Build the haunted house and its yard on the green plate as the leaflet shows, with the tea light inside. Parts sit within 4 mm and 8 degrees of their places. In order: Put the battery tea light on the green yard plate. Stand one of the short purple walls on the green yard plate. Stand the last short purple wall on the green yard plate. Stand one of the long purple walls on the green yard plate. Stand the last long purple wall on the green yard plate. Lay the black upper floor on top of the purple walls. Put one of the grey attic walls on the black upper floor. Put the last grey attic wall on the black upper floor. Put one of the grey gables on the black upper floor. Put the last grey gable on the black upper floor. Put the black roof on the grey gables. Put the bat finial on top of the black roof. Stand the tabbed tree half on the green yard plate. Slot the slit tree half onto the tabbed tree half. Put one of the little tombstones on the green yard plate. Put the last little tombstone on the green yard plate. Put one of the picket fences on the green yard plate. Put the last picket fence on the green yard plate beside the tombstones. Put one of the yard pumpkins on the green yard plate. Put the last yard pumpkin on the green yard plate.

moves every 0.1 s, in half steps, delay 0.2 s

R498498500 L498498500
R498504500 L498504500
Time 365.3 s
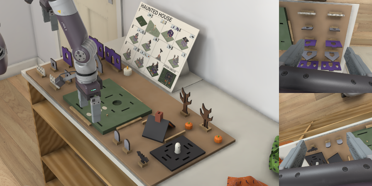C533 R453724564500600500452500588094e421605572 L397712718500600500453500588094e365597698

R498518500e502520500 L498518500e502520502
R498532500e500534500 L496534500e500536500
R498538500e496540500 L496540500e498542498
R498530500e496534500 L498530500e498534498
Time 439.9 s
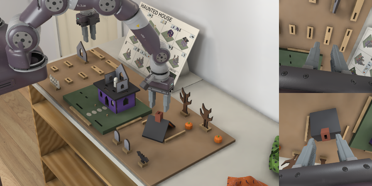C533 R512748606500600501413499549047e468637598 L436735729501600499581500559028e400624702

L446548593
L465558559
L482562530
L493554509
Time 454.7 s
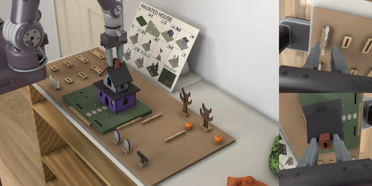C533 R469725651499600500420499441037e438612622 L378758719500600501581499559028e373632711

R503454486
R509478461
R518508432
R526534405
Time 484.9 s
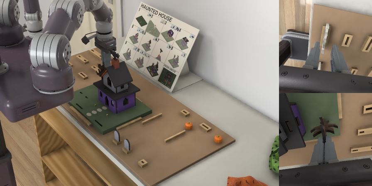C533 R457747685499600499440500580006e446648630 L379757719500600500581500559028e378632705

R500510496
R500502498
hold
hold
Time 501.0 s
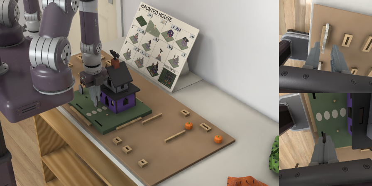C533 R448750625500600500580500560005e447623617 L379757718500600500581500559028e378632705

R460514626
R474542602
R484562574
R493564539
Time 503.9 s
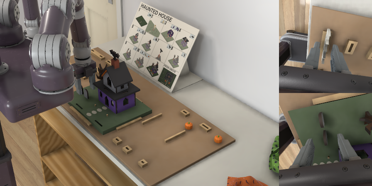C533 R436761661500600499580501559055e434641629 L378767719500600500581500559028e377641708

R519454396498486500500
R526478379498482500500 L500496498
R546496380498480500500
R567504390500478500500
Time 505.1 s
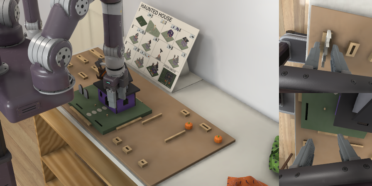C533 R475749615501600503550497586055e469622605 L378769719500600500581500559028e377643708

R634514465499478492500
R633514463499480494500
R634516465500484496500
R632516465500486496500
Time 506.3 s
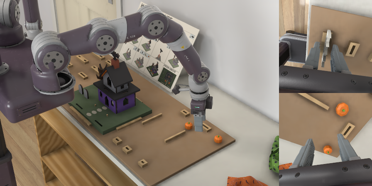C533 R553761594508600503526495596055e505651577 L378769719500600500581500559028e377643708

R525502490
hold
hold
hold
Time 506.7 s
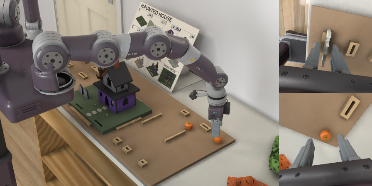C533 R565763590508600503526495596055e506665573 L378769719500600501581500559028e377643708

hold
hold
L498498498
hold
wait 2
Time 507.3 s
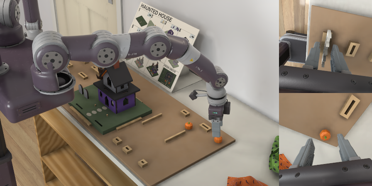C533 R565763590509600503526495596055e506665573 L378769719500600500581500559028e377643708

L500498498500500500472
hold
hold
hold
hold
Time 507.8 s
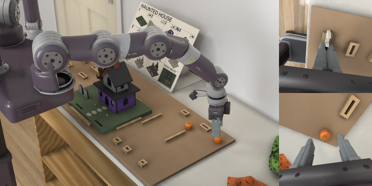C533 R565763590509600503526495596055e506665573 L378769719500600500581500559005e377643708

L500498500
L500490500
L500472500
L507450487
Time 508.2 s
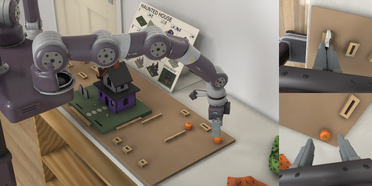C533 R565763590509600503526495596055e506665573 L378768719500600500581500559006e377643708

L522432470
L541432442
L563446416
R500500498 L576466397
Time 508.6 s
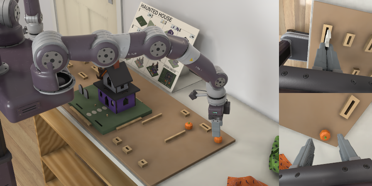C533 R565763590509600503526495596055e506665573 L381758716500600501581499559006e378634706

L581480391
L583490389
L581494389
L581496387
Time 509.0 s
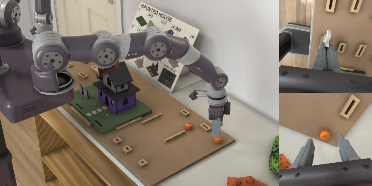C533 R565764590509600503526495596055e506665573 L397752695499600501581500559006e395626698

L581498387
L579500387
L577502387
L577504387
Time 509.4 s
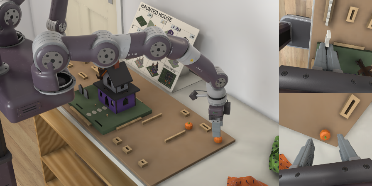C533 R565764590509600503526495596055e506665573 L414751672499600501581500559006e420626684

L577506387
L575508385
L575508385
L577508387
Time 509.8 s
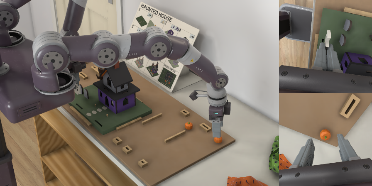C533 R566764590509600503526495596055e506665573 L430752649500600501581499559006e439627656

L577510387
L572518396
L561530409
L545538436
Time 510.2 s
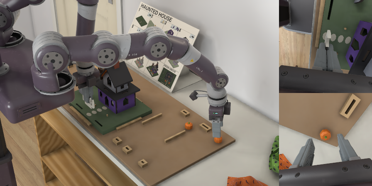C533 R566764590509600503526494596055e506665573 L446754625500600501581500559006e445627628

L521540468500500498500
L505530492
L498514500
hold
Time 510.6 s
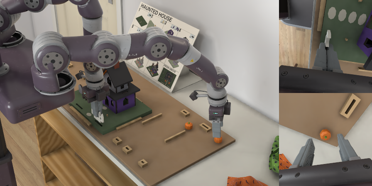C533 R566764590509600503526494596055e506665573 L454761614500600500581500559006e446635616

L498500498
hold
hold
L500502500
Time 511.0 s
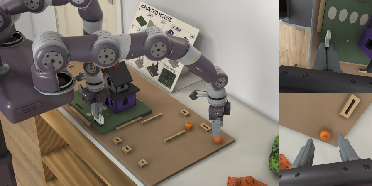C533 R566764590509600503526494596055e506665573 L454763614501600500581499559006e447637615

L502504498
L500510498
L498516500
L496520500
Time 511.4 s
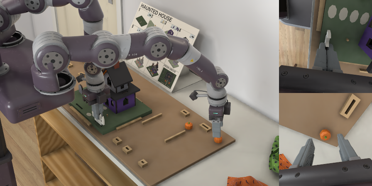C533 R566764590509600503526495596055e506665573 L454763613501600500581499559006e447637615

L498520500
L498518498
hold
L498502500
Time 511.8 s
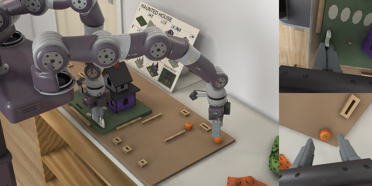C533 R565764590509600503526495596055e506665573 L454768613500600500581500559006e448641614

hold
L498502500500500500522
hold
hold
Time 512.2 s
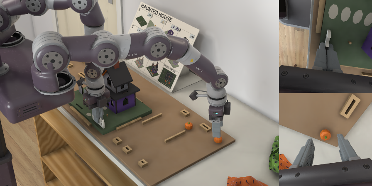C533 R565764590509600503526494596055e506665573 L454768613500600500581499559006e448642614

hold
L496494500
L496480500
L496466502
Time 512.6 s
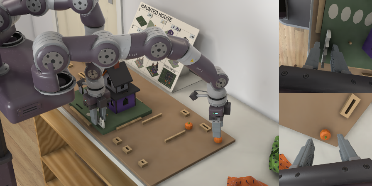C533 R566764590509600503526495596055e506665573 L454768613500600500581500559028e448642614

L495450508
L490442521
L472450551
L455466584
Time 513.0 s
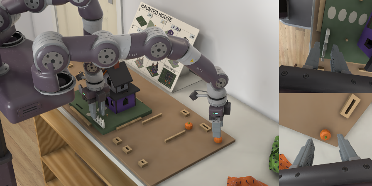C533 R566764590509600503526494596055e506665573 L454760614501600500581499559028e447636615

L443484605
L437494614
L431500614
L429500612
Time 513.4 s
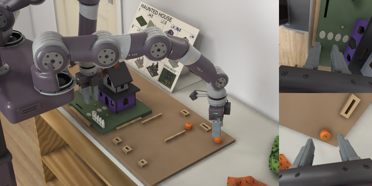C533 R566764590509600503526494596055e506665573 L445754632501600500581500559028e445628629

L425500609
L421500605
L416500601
L414500602
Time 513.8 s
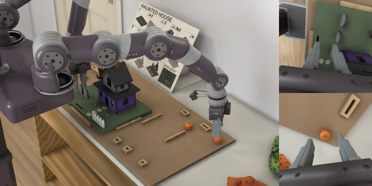C533 R566764590509600503526494596055e506665573 L431754655501600500581500559028e440629656

L410502598
L406504594
L409512588
L418524579
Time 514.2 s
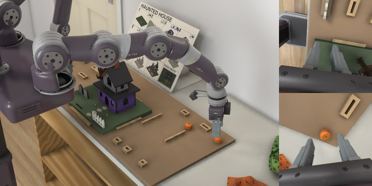C533 R566764590509600503526495596055e506665573 L413755676501600500581499559028e422629682

L442542555
L468554531
L487554511
L496544502
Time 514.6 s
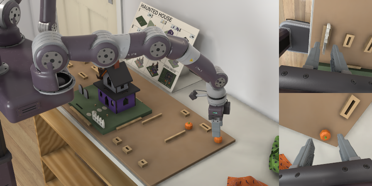C533 R565763590509600503526495596055e506665573 L399761690501600500581499559028e403634697

L498524498
L498508498500500500500
hold
hold
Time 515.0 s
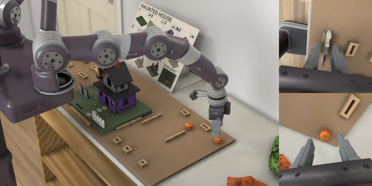C533 R566764590509600503526495596055e506665573 L399769691500600501581499559028e402643701

L500498500500500500472
hold
hold
hold
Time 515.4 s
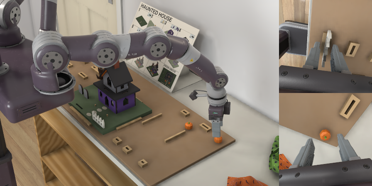C533 R565764590509600503526495596055e506665573 L399769691500600500581500559014e402643701

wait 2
L500496500
L500480500
L502462498
L517452485
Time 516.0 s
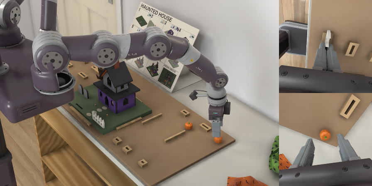C533 R565764590509600503526495596055e506665573 L399768691500600500581500559006e402643701

L537450465
L567466440
L587484418
L590496402
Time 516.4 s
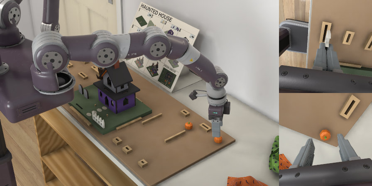C533 R565763590509600503526495596055e506665573 L404759687500600501581500559006e406634696

L583498393
L571500384
L556502381
L541506392
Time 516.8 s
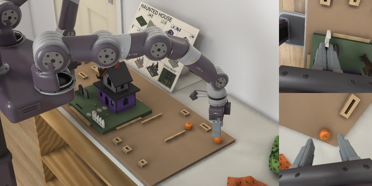C533 R566764590509600503526495596055e506665573 L423758666499600501581500559006e429632676

L531510413498500498500
L518520448
L506526479
L500518498
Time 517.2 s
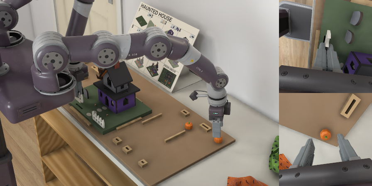C533 R566764590509600503526494596055e506665573 L431759645500600501581499559006e443634650

hold
hold
hold
L498506498
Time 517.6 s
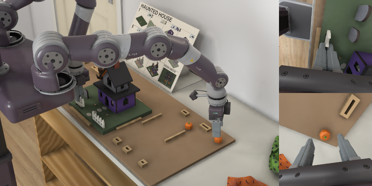C533 R566764590509600503526495596055e506665573 L432763645500600500581500559006e445638648

L498512498
L498514500
L498512500
L498516500
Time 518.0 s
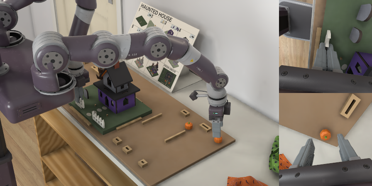C533 R566764590509600503526494596055e506665573 L432764644500600500581500559006e445639647

L498522498
L498522498
hold
L498500498
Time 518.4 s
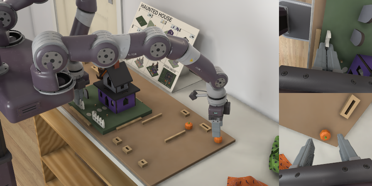C533 R565764590509600503526495596055e506665573 L432767644501600500581499559006e446642648

hold
R496498500 L498500500500500500522
R496506502
R496518502 L498496500
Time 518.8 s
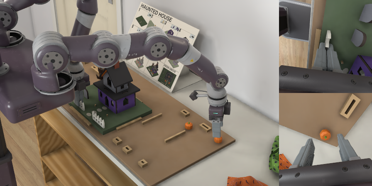C533 R566764590509600503526494596055e506665573 L432768644500600501581500559006e446643647

R496534502500502500500 L498480500
R496546502 L496462502
R496542502 L493442513
R496528500 L484430529
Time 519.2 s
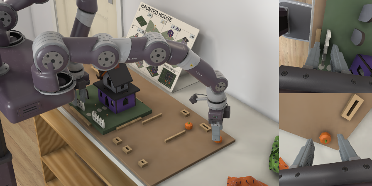C533 R565769590508600503527495596055e506670573 L432765644500600501581500559028e446642647

R498512500e494520499 L469428561e452426574
Re498512500 L454434592
L445442611500500500500
L441448615500500500500
